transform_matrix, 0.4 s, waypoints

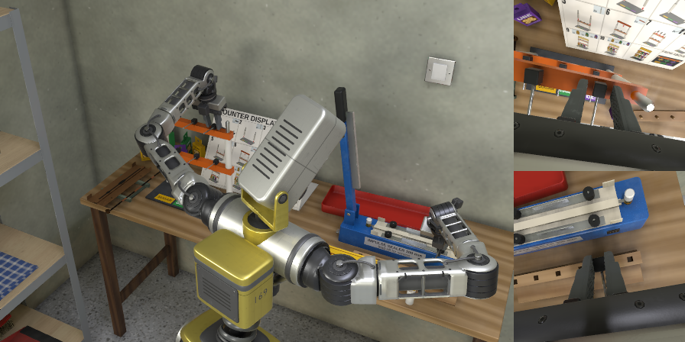R 555 -242 160, 48 13 -86, 27 -96 0, 15. L 432 576 316, 26 6 -96, 25 -97 1, 32. Base. Camera -814 -748 1294, 62 56 -54, 67 -74 0
right matrix: 0.833 0.266 0.485 0.555 0.230 -0.964 0.132 -0.242 0.502 0.001 -0.865 0.160; gripper: 0.015
left matrix: 0.934 0.249 0.255 0.432 0.242 -0.968 0.060 0.576 0.262 0.005 -0.965 0.316; gripper: 0.032
base: 0.000 0.000 0.000

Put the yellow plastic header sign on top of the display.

right matrix: 0.834 0.266 0.483 0.555 0.231 -0.964 0.132 -0.242 0.501 0.002 -0.865 0.160; gripper: 0.001
left matrix: 0.955 0.143 0.262 0.410 0.139 -0.990 0.032 0.531 0.264 0.006 -0.965 0.351
